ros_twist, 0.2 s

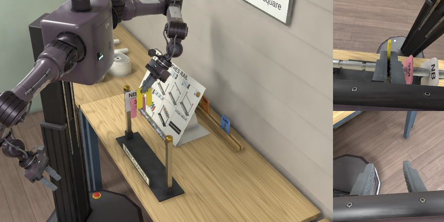R 71 -374 176, 62 17 -77, 26 -97 0, 46. L 275 51 387, -47 -50 -73, -73 68 0, 3. Base. Camera 899 -1525 1430, -26 78 -56, 95 32 0

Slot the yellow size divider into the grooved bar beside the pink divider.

right_twist: {linear: {x: 0.000, y: 0.000, z: 0.000}, angular: {x: 0.00, y: 0.00, z: 0.00}}
right_gripper: {position: 0.046}
left_twist: {linear: {x: -0.020, y: -0.009, z: -0.021}, angular: {x: -0.01, y: 0.04, z: -0.13}}
left_gripper: {position: 0.005}
cmd_vel: {linear: {x: 0.000, y: 0.000}, angular: {z: 0.00}}
